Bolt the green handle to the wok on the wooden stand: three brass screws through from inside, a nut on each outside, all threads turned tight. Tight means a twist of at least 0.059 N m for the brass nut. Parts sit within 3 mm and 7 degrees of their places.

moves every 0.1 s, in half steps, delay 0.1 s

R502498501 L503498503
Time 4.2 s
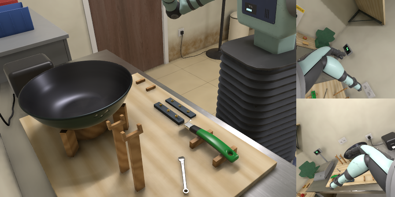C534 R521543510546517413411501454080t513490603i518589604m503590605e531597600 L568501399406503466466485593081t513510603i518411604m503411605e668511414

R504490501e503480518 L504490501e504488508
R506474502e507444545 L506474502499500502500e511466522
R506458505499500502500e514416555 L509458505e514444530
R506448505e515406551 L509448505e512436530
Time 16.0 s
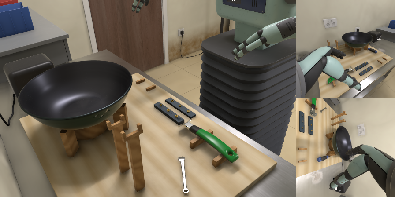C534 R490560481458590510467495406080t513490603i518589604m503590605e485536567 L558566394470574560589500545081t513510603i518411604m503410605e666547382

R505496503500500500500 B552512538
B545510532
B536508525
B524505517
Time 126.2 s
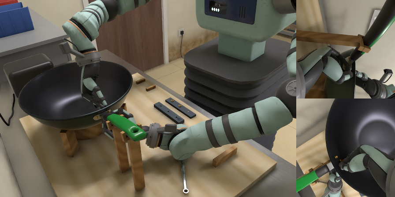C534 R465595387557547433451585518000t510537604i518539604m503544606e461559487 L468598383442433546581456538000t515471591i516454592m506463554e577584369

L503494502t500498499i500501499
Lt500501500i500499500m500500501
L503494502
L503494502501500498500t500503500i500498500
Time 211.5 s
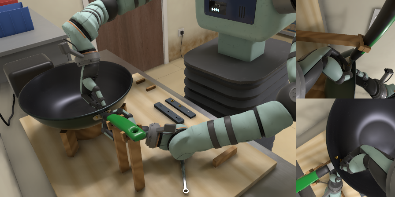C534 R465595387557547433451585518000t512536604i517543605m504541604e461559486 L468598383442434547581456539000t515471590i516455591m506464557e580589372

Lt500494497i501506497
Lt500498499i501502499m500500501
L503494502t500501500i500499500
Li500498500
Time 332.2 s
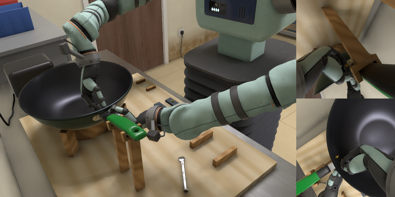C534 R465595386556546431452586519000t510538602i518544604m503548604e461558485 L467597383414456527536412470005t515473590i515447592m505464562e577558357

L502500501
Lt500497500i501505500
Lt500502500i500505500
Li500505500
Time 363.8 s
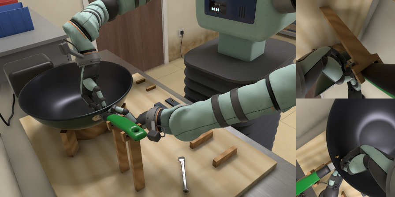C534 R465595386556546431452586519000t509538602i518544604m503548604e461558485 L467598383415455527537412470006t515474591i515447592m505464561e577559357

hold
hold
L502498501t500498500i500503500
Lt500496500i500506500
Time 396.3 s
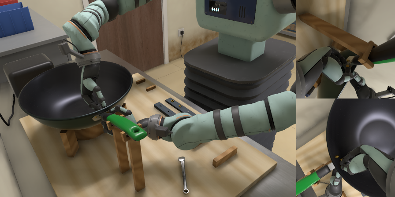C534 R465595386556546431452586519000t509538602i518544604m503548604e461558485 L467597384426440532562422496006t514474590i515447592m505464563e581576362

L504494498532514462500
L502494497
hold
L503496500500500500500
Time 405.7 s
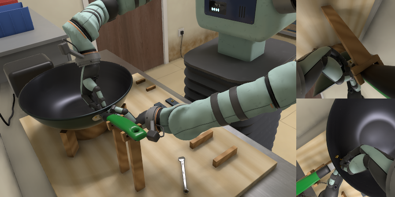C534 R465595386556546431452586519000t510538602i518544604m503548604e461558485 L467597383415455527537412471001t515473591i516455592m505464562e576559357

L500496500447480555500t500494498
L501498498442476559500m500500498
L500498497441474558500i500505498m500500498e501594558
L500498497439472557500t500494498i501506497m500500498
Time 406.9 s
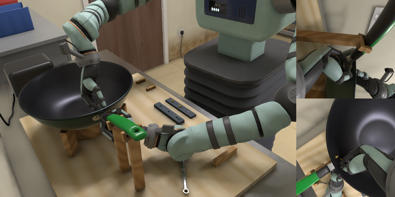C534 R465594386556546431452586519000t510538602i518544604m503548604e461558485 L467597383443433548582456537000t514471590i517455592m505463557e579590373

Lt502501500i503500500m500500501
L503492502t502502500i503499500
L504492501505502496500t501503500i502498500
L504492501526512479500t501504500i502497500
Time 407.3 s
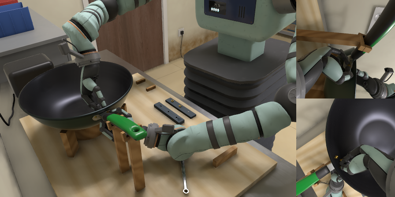C534 R465594386556546431452586518000t510537603i518544604m503548604e461558485 L467597384442433547581454535001t516472590i520454591m505464558e580590373

L504492501549522459500t500504500i501492501m500500501
L506492499560526448500i498491501m500500502
L504494501559526442500t499502501
L503496502556524440500i498498500
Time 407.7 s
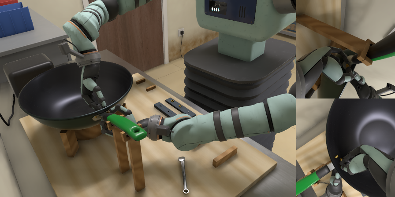C534 R465594386556546431452586519000t510538602i518544604m503548604e461558485 L467597384426441532561421495009t516476590i519446592m505464560e581576362

L503496500552520442500i499501500
L501496498531512463500
L502496497510504487500t499498500i498501500m500500501
Lt500498500m500500502
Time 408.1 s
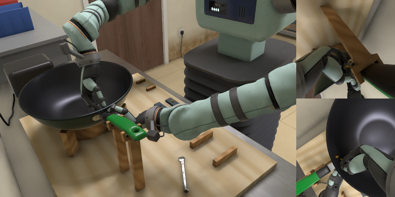C534 R465595386556546431452586519000t510538602i518544604m503548604e461558485 L467597383415455527537412470009t515476591i518447592m505464560e577559357

Lt500498500
Li499500500
hold
L502498501t500496500i499505500m500500501
hold
L503500502i499505500
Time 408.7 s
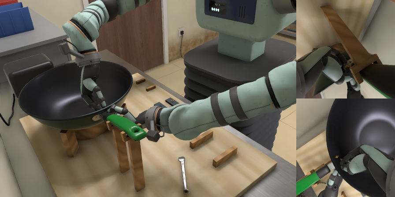C534 R465595386556546431452586519000t510538602i518544604m503548604e461558485 L467597383414456527536412470006t514474591i516448592m505464562e576559357

Lt500497500i500506500
L502498501t500502500
Lt500501499i501503499
L502498501492498507500t501497497i501503497m500500499
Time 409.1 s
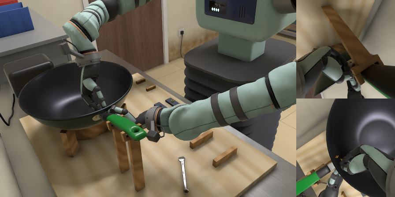C534 R465595386556546431452586519000t510538602i518544604m503548604e461558485 L467597383414456527536412470000t515472591i516454592m505464562e577559357

L502498501479492524500m500500498
L500498500470488535500t500494498i500503498
L501498498466486537500m500500498
L501498498465486536500t500493498i501504499m500500498
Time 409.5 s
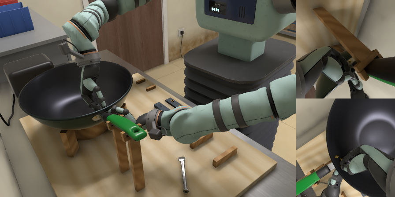C534 R465595386556546431452586519000t510538602i518544604m503548604e461558486 L467597383422445530553416487000t516472590i516455591m505464561e581573361

L500498500465486536500i501505498
L502498501474488528500t499492496i501506497m500500498
Lt499492496i501507496
L503498502498498503500
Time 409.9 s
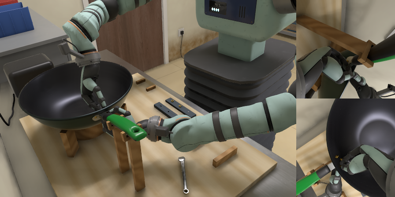C534 R465595386556546431452586519000t509538602i518544604m503548604e461558485 L467597383432437537570429509000t516472591i516454592m505463559e581581365

Lt499490495i502508496m500500499
hold
Li501509495
L503496500t499495498i498505497
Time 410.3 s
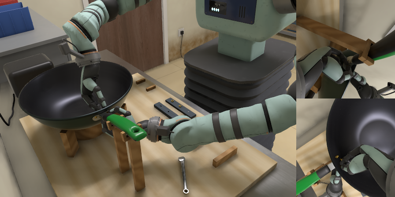C534 R465595386556546431452586519000t509538602i518544604m503548604e461558485 L467597383432436537571430510000t517471591i519455592m505463558e581582366

Lt500501500i499500499
L503496502i501499499
Lt500502500i500498500
L503494500509504492500t500503500i500497500
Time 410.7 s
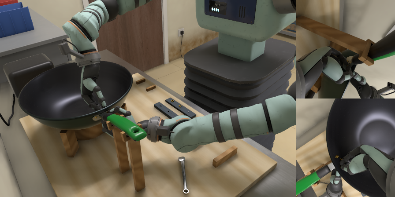C534 R465595386556546431452586519000t509538602i518544604m503548604e461558485 L467597383432436537571430510001t516472591i517454592m505463557e582582365

L504494501523510477500t500504500i500496500
L504496501533514467500t500504500
L503496500535514464500t500502500i499496500m500500501
L502494501535514464500t499500500i499497500m500500502
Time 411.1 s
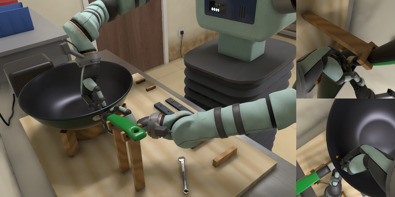C534 R465595386556546431452586519000t509538602i518544604m503548604e461558485 L467597383425442532560420495006t516475591i517451592m505463557e581575361

L503494502532514464500t499498500i499498500m500500503
L503496500523510473500i499499500m500500503
L502496497510504487500i499499500
hold
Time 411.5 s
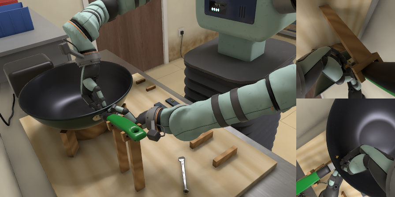C534 R465595386556546431452586519000t509538602i518544604m503548604e461558485 L467597383415455527537412470007t515475591i516448592m505464560e577559357

hold
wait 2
L502498501t500497499i500503500m500500501
L500500503t500495500i500505500
hold
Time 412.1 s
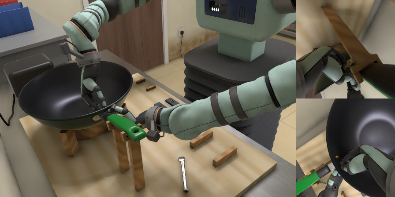C534 R465595386556546431452586519000t509538602i518544604m503548604e461558485 L467597383415456527536412470005t514473591i515448592m505464562e576558357

Lt500499500i500505500
Lt500502500i500505500
L500498500498498503500i500505500
L499498502479492524500t500499499i500502499
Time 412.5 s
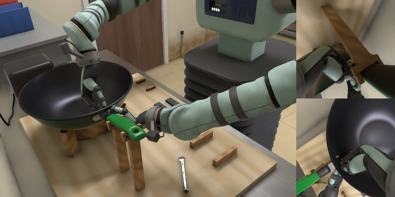C534 R465595386556546431452586519000t509538602i518544604m503548604e461558485 L467597383415456527536412470001t514472591i516454592m506464562e576559357

L499498502460484545500t501496498i501502497m500500499
L501498498450480552500t501494498i501503498e527614541
L501498498447478553500t500495499m500500498
L501500498446476551500
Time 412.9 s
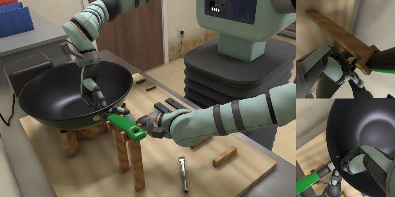C534 R465595386556546431452586519000t509538602i518544604m503548604e461558485 L467597383428440535565424501000t515472590i516455591m506464561e581580364

L500500500449476547500t499495498i500505497
L502498501468484529500t499494497i501506497m500500499
L502498501489494511500t498493497m500500499
hold
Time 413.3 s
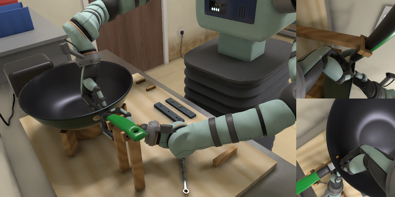C534 R465595386556546431452586519000t509538602i518544604m503548604e461558485 L467597383440434545580447529000t517472591i516455592m506464560e580588371

Lt498492496i501507496m500500499
Lt498491495m500500499
Lt498493497i500506497
L504496501t499498499i500502499
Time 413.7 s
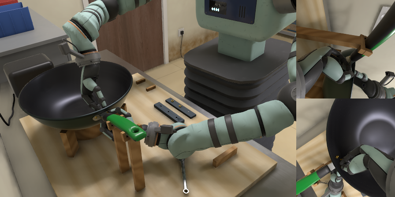C534 R465595386556546431452586519000t509538602i518544604m503548604e461558485 L467597383440433545580449530000t517472591i517455592m506464559e580588371

Lt500501500i500499500m500500501
L503496502t500502500i501498500
L503496502505502496500t500503500i500498500
L504494501527512478500t500504500i500497500
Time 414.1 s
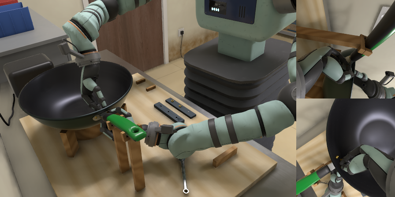C534 R465595386556546431452586519000t509538602i518544604m503548604e461558485 L467597383440433545580449530001t517472591i516454591m506464559e580589371

L504494501546520460500t500505500i500496500
L504496501552522452500
L503496502552522449500
L503494502551522446500t499499500i499498500m500500501
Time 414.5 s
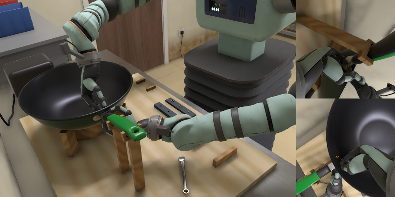C534 R465595386556546431452586519000t509538602i518544604m503548604e461558485 L467597384429438534566425502008t517477591i516450592m506464559e582580364

L503494500544518448500t499497500i499498500m500500502
L502494497524510468500
Lt499497499
hold
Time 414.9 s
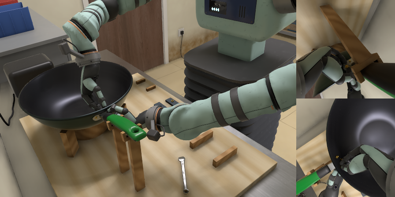C534 R465595386556546431452586519000t509538602i518544604m503548604e461558485 L467597383414456527536412470008t516476591i516448591m506464561e577559357

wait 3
Lt501497499
L503500500
hold
hold
Lt500498498m500500501
Lt500499499i500505500
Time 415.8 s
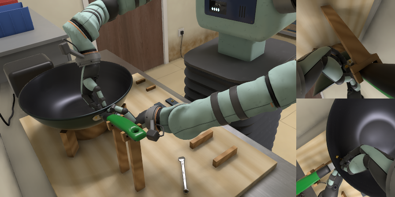C534 R465595386556546431452586519000t509538602i518544604m503548604e461558485 L467597383414456527536412470008t515476591i516448591m506464561e576558357

L503500500
L503500500i500505500
Lt500499499i501505500
Li501505500
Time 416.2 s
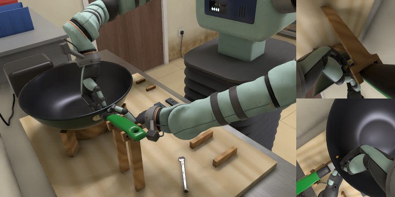C534 R465595386556546431452586519000t509538602i518544604m503548604e461558485 L467597383414456527536412470006t515476591i516453592m506464562e576558357

L503500500498498503500i500503500
L502500501481492525500t501490496i501506496m500500499
L500500500460486545500t502481490i503513489m500500497
L501500498450480552500t502476485i504517485
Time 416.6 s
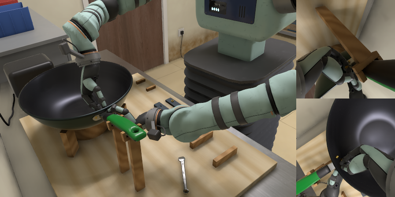C534 R465595386556546431452586519000t509538602i518544604m503548604e461558485 L466597383419449529548414481004t516476591i516456591m506464562e578564358

L501500498446478554500m500500497
L502500497446476551500t500475484i505519485m500500497
L504502498449476547500i504518486
L504502498468486529500t498476483m500500497
